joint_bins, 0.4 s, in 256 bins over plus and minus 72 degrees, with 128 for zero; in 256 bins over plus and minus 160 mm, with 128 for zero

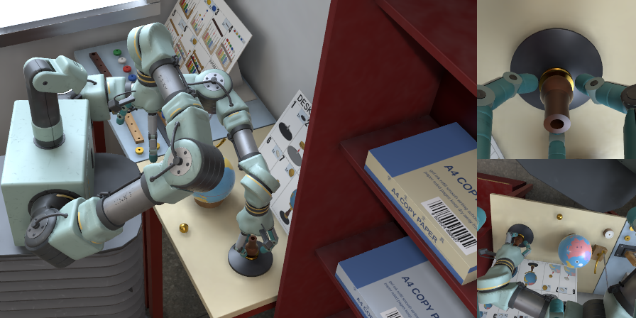R joints 128 9 -65 105 -92 132 152, 251 6 427, 0 0 -100, 0 100 0, 142, tips 0 -82 147, 71 41 147, -71 41 147. L joints 96 4 -108 83 -106 87 -87, 501 -40 54, -1 0 -100, -75 -67 1, 43, tips 0 30 146, 26 -15 146, -26 -14 146. Torso joints 313. Base. Camera 243 -1192 1533, 12 70 -70, 99 -11 7

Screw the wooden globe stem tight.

128 128 128 128 128 128 128 255 128 128 128 128 128 128 128 128 128 124 129 135 127 120 136 206 78 128 128 128 128 128 128 128 128 128 128 128 128 128
